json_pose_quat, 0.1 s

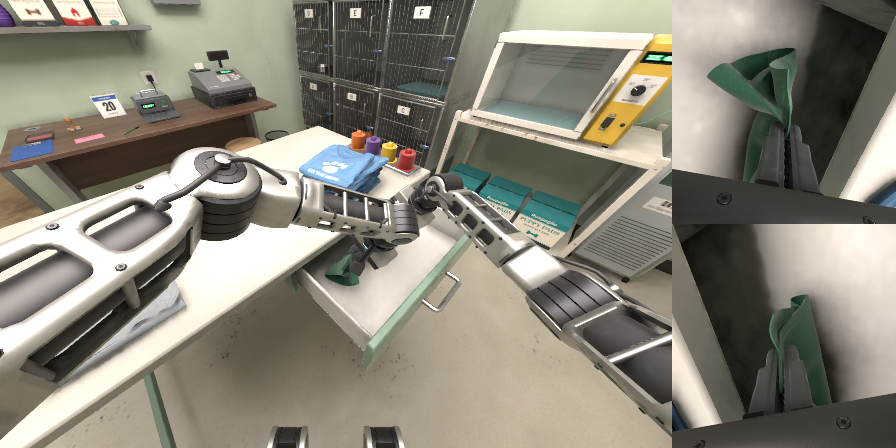R 630 -174 784, 42 32 -85, -62 -59 -53, 4. L 499 -48 792, 40 32 -86, 62 59 51, 3. Base. Head 0 43. Camera 123 0 1243, 73 0 -68, 0 -100 0
{"right": {"position": [0.630, -0.174, 0.784], "rotation": [0.241, -0.881, 0.386, -0.131], "gripper": 0.004}, "left": {"position": [0.499, -0.048, 0.792], "rotation": [0.125, 0.387, 0.883, 0.234], "gripper": 0.003}, "base": [0.000, 0.000, 0.000], "head": [-0.001, 0.749]}

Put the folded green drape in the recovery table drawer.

{"right": {"position": [0.628, -0.175, 0.772], "rotation": [0.236, -0.882, 0.387, -0.129], "gripper": 0.003}, "left": {"position": [0.496, -0.050, 0.780], "rotation": [0.124, 0.387, 0.885, 0.227], "gripper": 0.002}, "head": [0.000, 0.747]}
